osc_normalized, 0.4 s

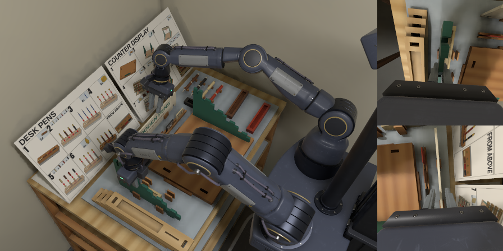R 677 -18 949, 0 34 -94, 100 0 0, 25. L 540 276 945, 0 0 -100, -1 -100 0, 9. Base. Camera 67 712 2058, 32 -52 -79, -84 -54 1

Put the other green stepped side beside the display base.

[0.002, 0.001, -0.001, 0.000, 0.000, 0.000, 0.55, -0.011, -0.029, 0.268, 0.000, 0.000, 0.000, 1.00, 0.000, 0.000, 0.000]
